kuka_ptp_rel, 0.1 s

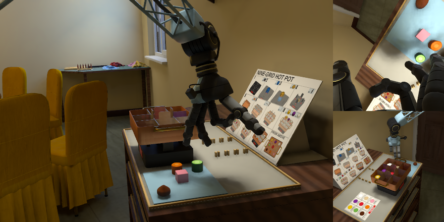R joints 56 65 61 97 -83 64 -74, 754 -281 141, 9 -26 -96, -33 90 -28, 150, tips 0 -117 161, 30 112 167, 0 56 178, -30 -25 119. Torso joints 586. Camera 254 -1009 424, 40 89 -23, 90 -42 -4

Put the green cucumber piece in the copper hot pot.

PTP_REL {A1 -0.15, A2 0.55, A3 -0.42, A4 0.05, A5 -0.66, A6 -0.35, A7 0.48}
GRIP(149.7)
